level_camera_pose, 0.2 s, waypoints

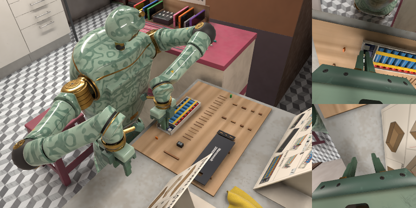R -167 712 509, 0 100 1, 77 1 -64, 44. L -29 818 784, 0 100 -1, 65 0 76, 5. Base. Camera 851, -5 66 75, 100 8 0
R458678377500600501577501436044 L493704446500600499565500576005 B500500500

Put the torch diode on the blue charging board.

L493706446500600500565500576000
